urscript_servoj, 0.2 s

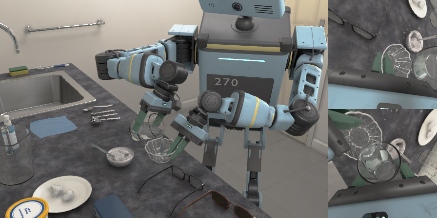R joints 111 48 -81 116 -113 114 4, 491 -290 97, 23 -41 -88, 80 -44 41, 75. L joints 90 -4 -72 83 -138 70 63, 532 -190 35, 43 -49 -76, -38 -86 34, 7. Torso joints 430. Camera 1431 -8 613, -89 -21 -41, -23 97 0
servoj([1.9289, 0.8296, -1.4126, 2.0251, -1.9645, 1.9809, 0.0757]) # right
rq_move(82) # right
servoj([1.5649, -0.0654, -1.2539, 1.4553, -2.4139, 1.2248, 1.1026]) # left
rq_move(239) # left
set_torso([0.430])

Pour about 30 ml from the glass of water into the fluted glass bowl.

servoj([1.9495, 0.8572, -1.4234, 2.0350, -1.9332, 1.9297, 0.0826]) # right
rq_move(117) # right
servoj([1.5658, -0.0675, -1.2549, 1.4534, -2.4127, 1.2268, 1.1023]) # left
rq_move(255) # left
